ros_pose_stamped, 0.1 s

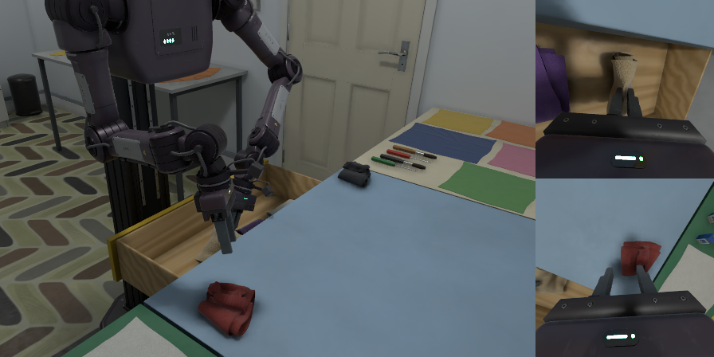R 481 -220 912, 25 0 -97, 54 -83 14, 42. L 276 7 732, 6 -50 -87, -4 -87 50, 8. Base. Camera 984 -766 1425, -53 72 -45, 80 60 2
right_pose: {position: {x: 0.4811, y: -0.2197, z: 0.9120}, orientation: {x: 0.949, y: 0.289, z: 0.118, w: 0.038}}
right_gripper: {position: 0.0419}
left_pose: {position: {x: 0.2756, y: 0.0067, z: 0.7324}, orientation: {x: 0.966, y: -0.012, z: 0.033, w: 0.257}}
left_gripper: {position: 0.0080}
base: {forward: 0.0000, left: 0.0000, turn_left: 0.000}

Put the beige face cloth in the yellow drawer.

right_pose: {position: {x: 0.4812, y: -0.2198, z: 0.9120}, orientation: {x: 0.949, y: 0.289, z: 0.118, w: 0.037}}
left_pose: {position: {x: 0.2757, y: 0.0192, z: 0.7175}, orientation: {x: 0.966, y: -0.010, z: 0.033, w: 0.255}}
left_gripper: {position: 0.0042}
base: {forward: 0.0000, left: -0.0001, turn_left: 0.000}
